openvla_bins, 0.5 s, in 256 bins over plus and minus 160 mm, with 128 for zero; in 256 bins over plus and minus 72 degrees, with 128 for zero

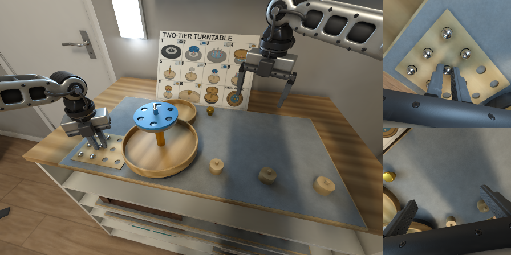R 197 -92 484, 0 75 66, 84 36 -41, 110. L -297 56 536, 0 75 66, 94 -23 26, 15. Base. Camera 422, 0 -75 -66

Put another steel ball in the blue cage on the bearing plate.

128 128 128 128 128 128 255 131 95 98 128 128 128 25 128 128 128
